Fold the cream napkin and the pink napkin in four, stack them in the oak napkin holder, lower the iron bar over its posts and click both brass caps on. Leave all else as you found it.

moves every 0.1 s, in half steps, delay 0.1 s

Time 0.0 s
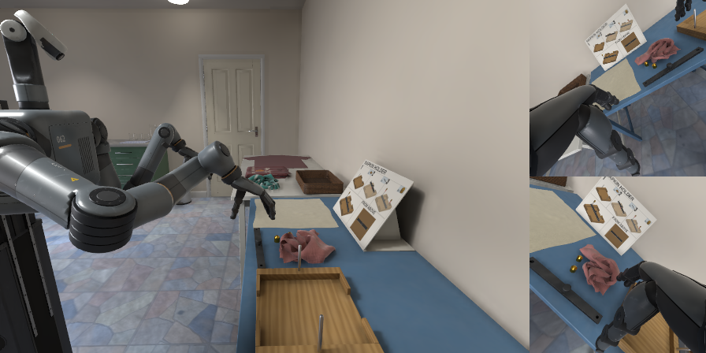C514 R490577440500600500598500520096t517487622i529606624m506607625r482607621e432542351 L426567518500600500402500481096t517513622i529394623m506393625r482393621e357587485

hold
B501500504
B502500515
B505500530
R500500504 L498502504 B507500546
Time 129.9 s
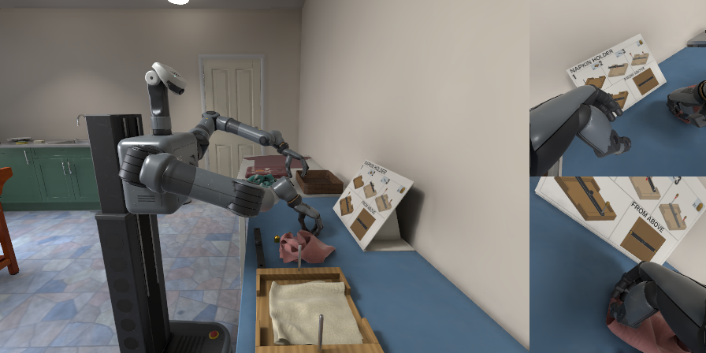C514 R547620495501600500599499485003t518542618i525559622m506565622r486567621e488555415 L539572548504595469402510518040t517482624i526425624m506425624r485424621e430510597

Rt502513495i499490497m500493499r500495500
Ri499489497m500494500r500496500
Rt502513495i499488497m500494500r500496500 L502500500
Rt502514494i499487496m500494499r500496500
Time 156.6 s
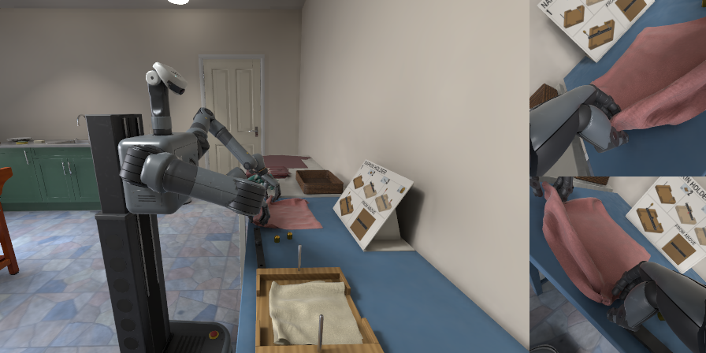C514 R491614511489599499597511522034t517522624i526572625m506573625r485576622e488555416 L507614585490600500403490523034t517477624i526428625m506426626r485428622e420506595

R494492500i500502500 L488492499t500501500i500499500
R496468498 L492466498
R500440498500500498500 L500440500500498500500
R512432495500500496500 L508432502500490496500
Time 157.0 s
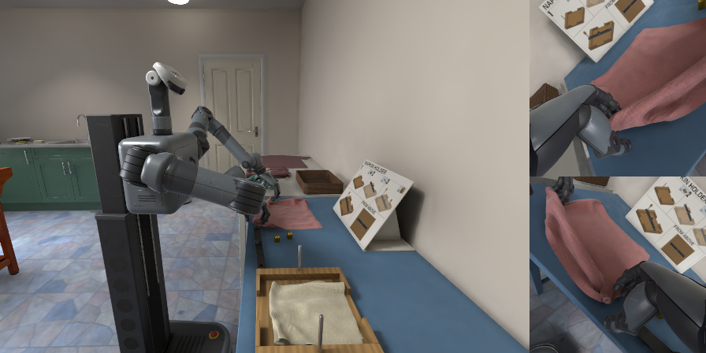C514 R490611511489599499597511522046t517515624i526578625m506578625r485578621e489554416 L505611585490600500403490523046t517484624i526422625m506422625r485422621e417504594

R530440492502498494500e509462486 L518440505502480494500
R561458487502496492500e507466474 L539458512502476492500
R591474479499494490500e502474464 L557476517500474492500
R607488476500496492500e500478464 L567488521500476492500
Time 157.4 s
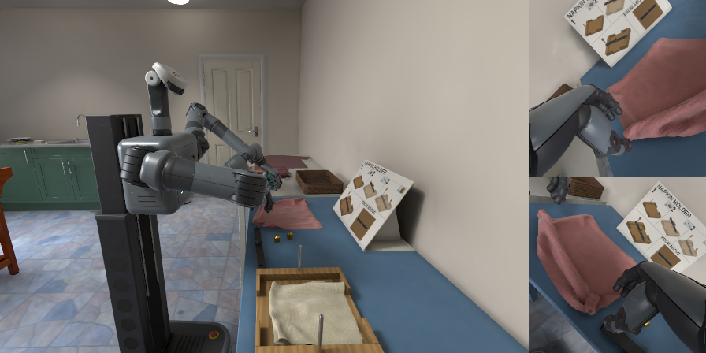C514 R496599510494600500597506523046t517515624i526578625m506578625r485579621e490547413 L509599586494600500401494511046t517484624i526422625m506422625r485422621e413501592

R605492477500496494500 L567494521502480494500
R585496480500498494500 L555496517502486494500
R561498485502498496500 L539496512502490496500
R534500492 L520498507500494496500
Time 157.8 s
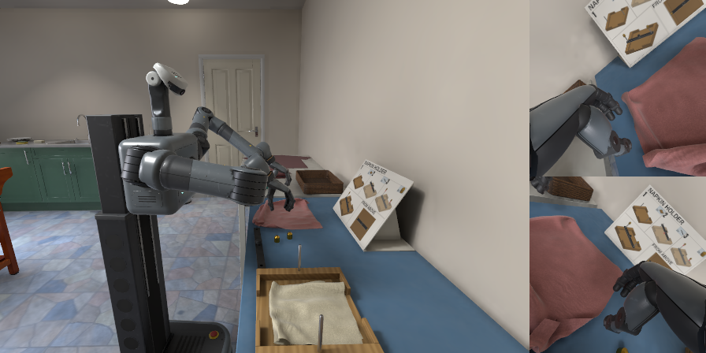C514 R518597505499600499597501526046t517515624i526578625m506578625r485579621e490544407 L523597590499600500400499496046t517484624i526422625m506422625r485422621e420506595

L506498504500498498500
hold
hold
hold
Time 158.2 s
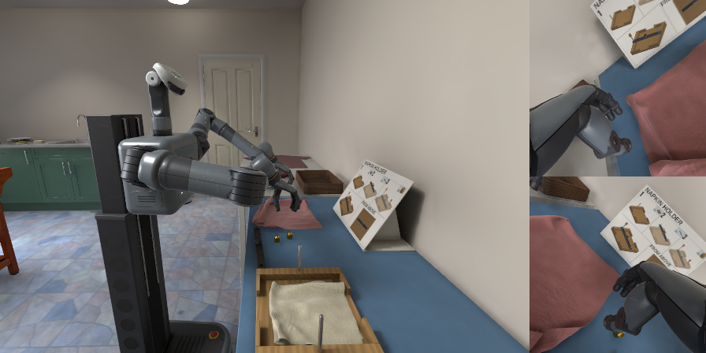C514 R522597504499600500596501526046t517515624i526578625m506578625r485579621e490544406 L526597591500600500400500494046t517484624i526422625m506422625r485422621e422507596

hold
R525502511 L519504483
R553508523500500498500 L538508466
R574518534 L554520453
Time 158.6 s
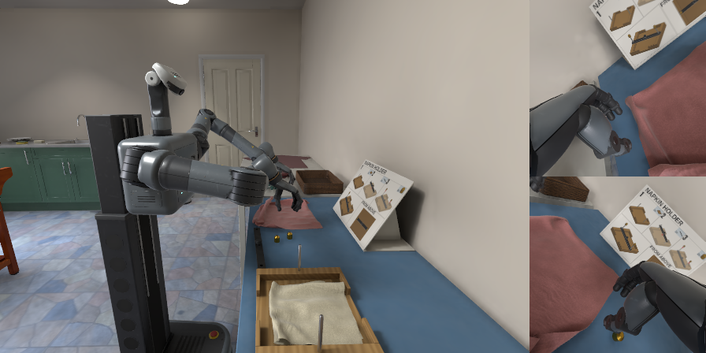C514 R525597505500600500596500526046t517515624i526578625m506578625r485579621e490544407 L528597589500600500400500494046t517484624i526422625m506422625r485422621e423508596

R584532538e503506552 L561532447500500498500
R582542536e501510558 L561542447
R574548532e497516556 L554548451
R559550527 L542550460
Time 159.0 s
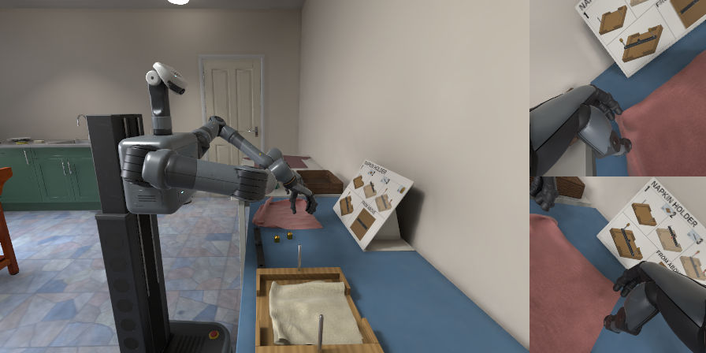C514 R542604513500600499596501526046t517515624i526578625m506578625r485579621e491545418 L541605578501600500400501494046t517484624i526422625m506422625r485422621e435517598

R545548522502500496500 L531546470
R527546513 L519544481
R514542505 L509542489
R506538502 L504536496
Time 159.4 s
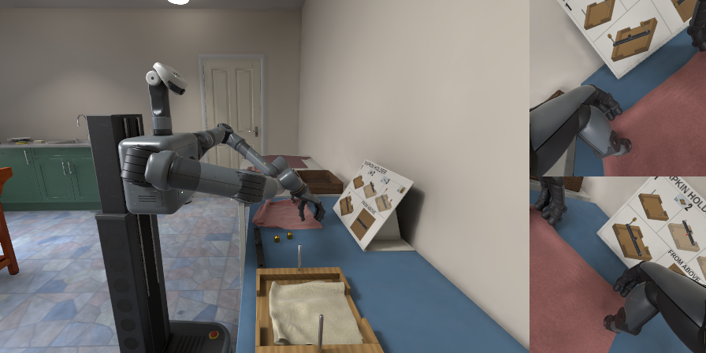C514 R551614517501600500596499526046t517515624i526578625m506578625r485579621e489550427 L547615573501600500400501494046t517484624i526422625m506422625r485422621e444526598

R502532502 L500530500
R498518500 L500516500
R498508498
hold
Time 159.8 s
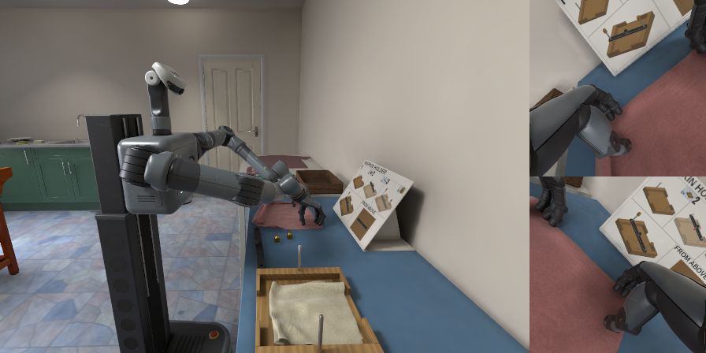C514 R551619517501600500596499526045t517516624i526578625m506578625r485579621e488553429 L547619572501600500400501494045t517484623i526422625m506422625r485422621e446530598

Lt500501500
Rt500499500
R504508500 L502510500
R518508497 L516510497
R534508494 L532510496
R546508492 L544508494
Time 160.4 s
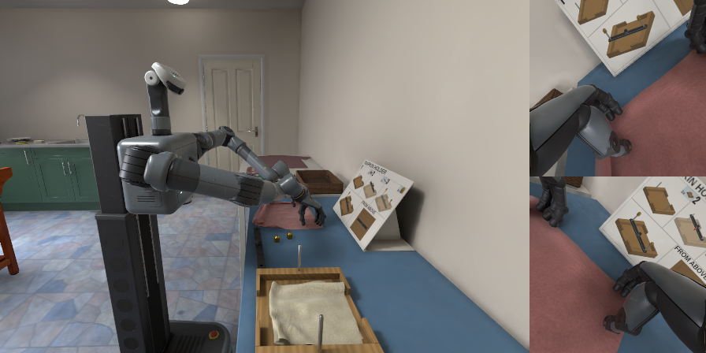C514 R552619517501600500596499527047t517514623i526578625m506578624r485579621e488554430 L548619572501600500400501494047t516486623i526422625m506422624r485422621e447531598

R548508490m500501500e499494518 L546508494
R546508490 L546508494t501498500
R546508492t500502500 L544508494t501497500
R546508492t500503500 L544508492
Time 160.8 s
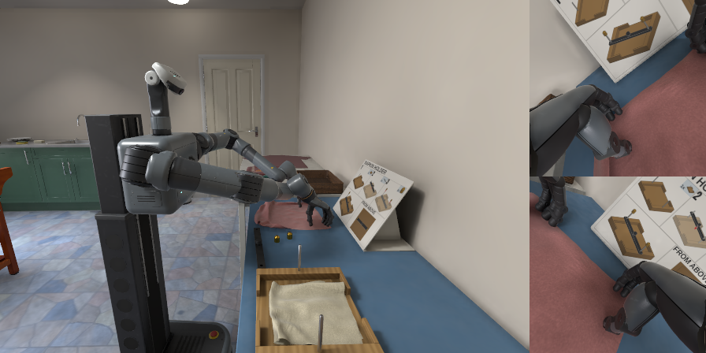C514 R561619515501600500596499527047t517514623i526578625m506578624r485579621e488552434 L557619570501600500400501494048t516487623i526422625m506423624r485422621e454535595

R546508492 L546508492e535512482
R546508490e492494538 L544508494t502497501
R542506492t499503500e490490543 L540506494t502496501
R528486495t499504500e497492518 L526488497
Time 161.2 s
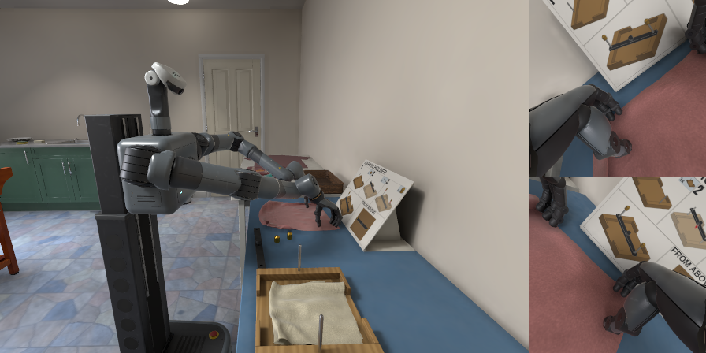C514 R570619513501600500596499527047t517514624i526578624m506578624r485579621e486552441 L566619569501600500400501494047t517486624i526422625m506422624r485422621e461537592

R510462499m500501501e509482489 L510464501
R492442496500500500500t500501500 L492442506500498498500t500500499
R472436491t501499500 L472434509t499502499
R443446487500498500500m500499499 L447444523500498500500
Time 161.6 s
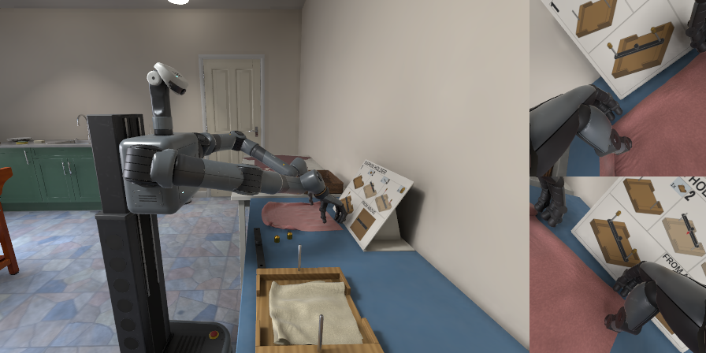C514 R573612512501600500596499526044t516517624i526578625m506579625r485579621e487548440 L569613569501600500400501493044t518482624i526422625m506422625r485422621e461534592

R421460482 L426460536500498502500
R407474479500498502500t500499500e514480415 L414476545500498502500
R403482477 L412482545
R401490477498498502500 L410490545500498502500
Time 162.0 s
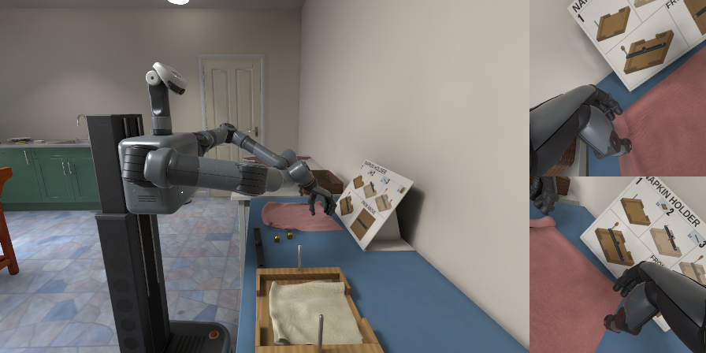C514 R558603509501600500596499527045t517516624i526578625m506578624r485579621e491543422 L555603576501600500400501492046t517484623i526422625m506422625r485422621e447525597

R405494479 L412494543
R423498482500498502500e498496462 L428498534
R443500487 L449500525
R470502494 L473502513
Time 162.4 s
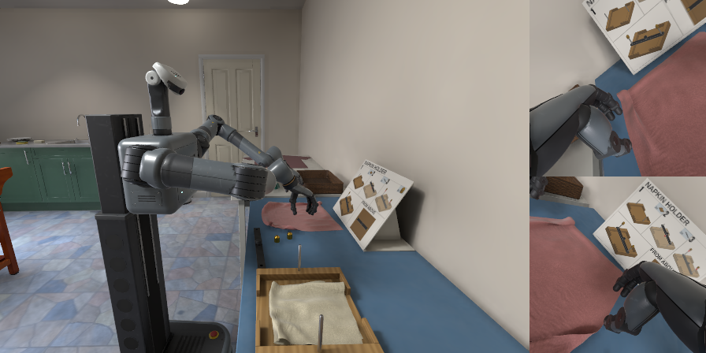C514 R538601505501600500596499529045t517516624i526578625m506578624r485579621e491542410 L537601585501600500400501491046t517485623i526422625m506422625r485422621e432515598

hold
R500502500
R500502500
hold
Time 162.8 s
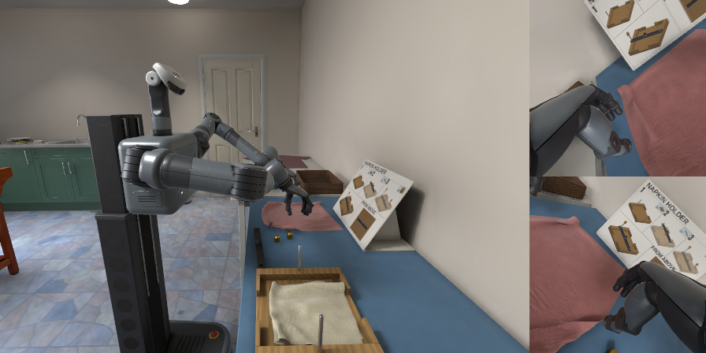C514 R535601504501600500596499529045t517516624i526578625m506578624r485579621e490542408 L533602586500600500400500491046t517485623i526422625m506422625r485422621e429513598

hold
hold
hold
R498502500
hold
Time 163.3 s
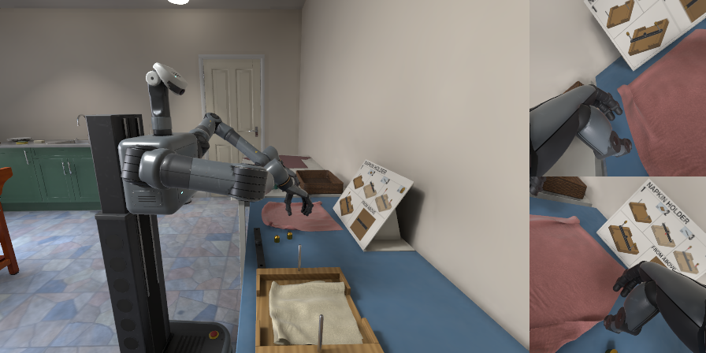C514 R535601504500600500596500529045t517516624i526578625m506578624r485579621e490542408 L533602586500600500400500491046t517485623i526422625m506422625r485422621e429513598

hold
hold
R512518507500502500500 L504518494500496500500
R523538517500504500500 L505540486500492498500
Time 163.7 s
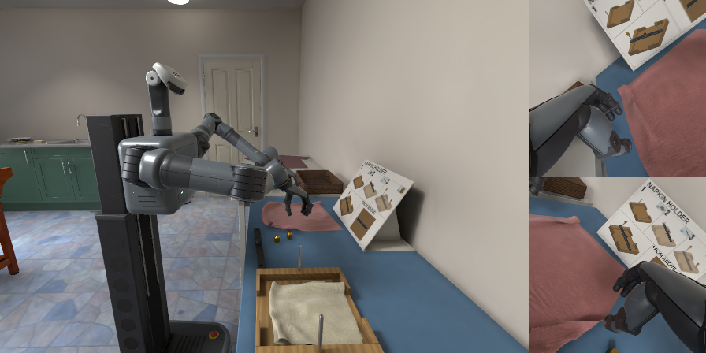C514 R535602504500600500596500529045t517516624i526578625m506578624r485579621e490542408 L533602586500600500400500491046t517485623i526422625m506422625r485422621e429513598

R525554519500506500500 L505554486500490498500
R521556515500508498500 L505558488500490498500
R510550507 L502552492
R502542502e497518512 L500540496500496500500
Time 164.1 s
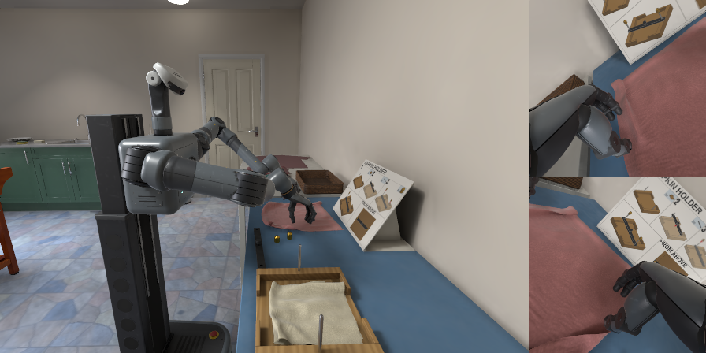C514 R539613508500600500597500524045t517516624i526578625m506578624r485579621e490548414 L535613583501600500401501484046t517485623i526422625m506422625r485422621e434518599

R500534500502502498500e499512510 L500534498
R500532498 L500530500
R500520500500500500500 L500520500
hold
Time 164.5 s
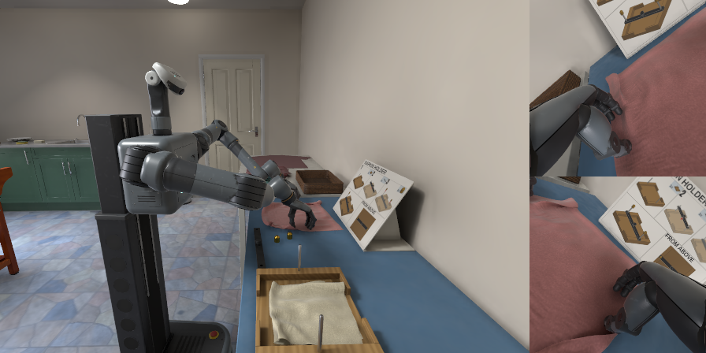C514 R539619508502600501597498523045t517516623i526578625m506578624r485579621e490551416 L535619583501600500402501483046t517485623i526422625m506422625r485422621e437522599

hold
L500514502t500500501
hold
Rt500503500i500496500m500497500r500496500 Lt500497501i500504500m500504500r500504500
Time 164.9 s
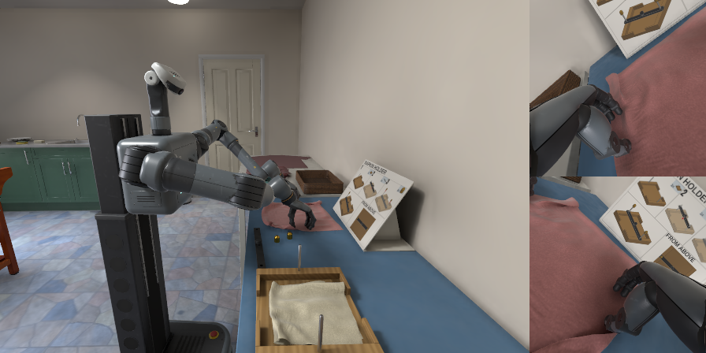C514 R539619508501600500597499524045t517516623i526578625m506578624r485579621e490551416 L534619583501600500402501483046t516484623i526422625m506422625r485422621e437522599

Rt500504500i500495500m500496500r500495500 Lt500496500i500505500m500505500r500505500
Rm500496500r500495500 Lt501495500m500505500
Rt500504500i500495500m500496500r501494500 Li500505500m500505500r500505500
Ri500496500m500496500r501494500 Li500505500m500505500r500505500
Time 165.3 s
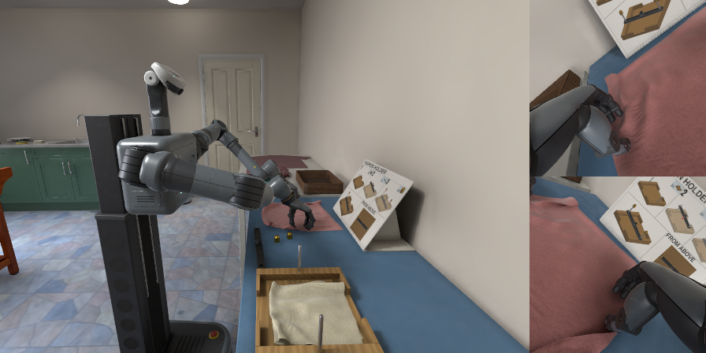C514 R539619508501600500597499524039t516518623i526573624m506574624r485574621e490551416 L534619583501600500402501483039t516482624i526426625m506427625r485426621e437522599

Ri500496500m500496500r501494500 Lt501495500i500505500m500505500r500505500
Rt501499500i500496500m500496500r501494500 Li500505500m500505500r500505500
Ri500496500m500496500r501494500 Li500505500m500505500r500505500
Ri500495500m500496500r501494500 Lt501494500i500505500m500505500r500505500
